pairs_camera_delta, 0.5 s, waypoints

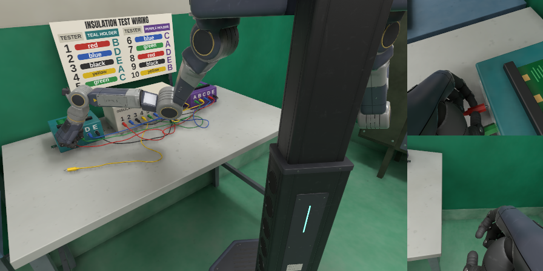R 564 -223 1110, -37 83 41, -14 -49 86, 12, tips 17 28 106, 17 66 108, 6 43 74, -10 40 66, -21 39 59. L -515 30 977, -3 52 85, 72 -58 38, 0, tips 17 -35 106, 18 -56 109, 6 -45 62, -10 -43 55, -22 -42 51. Base. Camera 532, -3 -87 -50

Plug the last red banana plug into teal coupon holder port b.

R: position x=+0 y=+0 z=+0 rotation rx=+0.0 ry=+0.0 rz=+0.0 grip=+1 index index_x=+0 index_y=+0 index_z=+0 middle middle_x=+0 middle_y=+0 middle_z=-1 ring ring_x=+0 ring_y=+0 ring_z=+0 little little_x=+0 little_y=+0 little_z=+0 | L: position x=-9 y=-10 z=+11 rotation rx=+0.4 ry=-2.0 rz=-0.6 grip=-1 thumb thumb_x=+4 thumb_y=-23 thumb_z=-14 index index_x=+5 index_y=+21 index_z=-16 middle middle_x=+0 middle_y=-1 middle_z=-1 ring ring_x=+0 ring_y=-1 ring_z=+0 little little_x=+0 little_y=+0 little_z=+0 | base forward=+0 left=+0 turn_left=+0.0
